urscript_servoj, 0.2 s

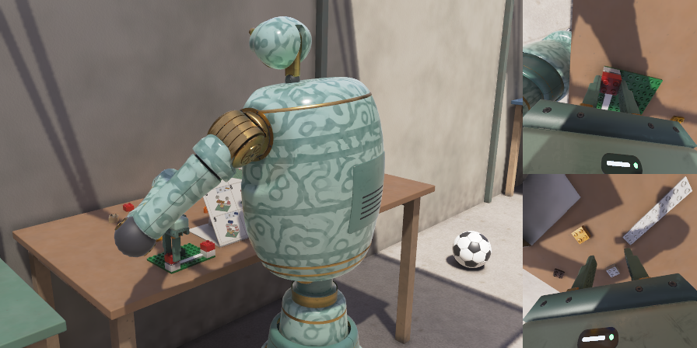R joints 64 78 -71 72 115 -89 -35, 418 -606 109, -1 0 -100, 81 -58 -1, 51. L joints 43 36 -60 116 92 -126 9, 374 154 49, 0 1 -100, 98 -18 0, 31. Torso joints 318. Base. Camera -646 1155 692, 55 -78 -28, -82 -57 -1
servoj([1.1199, 1.3670, -1.2415, 1.2535, 2.0000, -1.5564, -0.6171]) # right
rq_move(138) # right
servoj([0.7439, 0.6206, -1.0535, 2.0312, 1.6075, -2.1966, 0.1565]) # left
rq_move(184) # left
set_torso([0.318])
set_base([0.000, 0.000, 0.0000])

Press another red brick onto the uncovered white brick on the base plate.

servoj([1.1212, 1.3670, -1.2409, 1.2537, 2.0005, -1.5586, -0.6162]) # right
servoj([0.7247, 0.6202, -1.0482, 2.0204, 1.5767, -2.1732, 0.1285]) # left
rq_move(205) # left
set_base([0.000, 0.000, 0.0001])
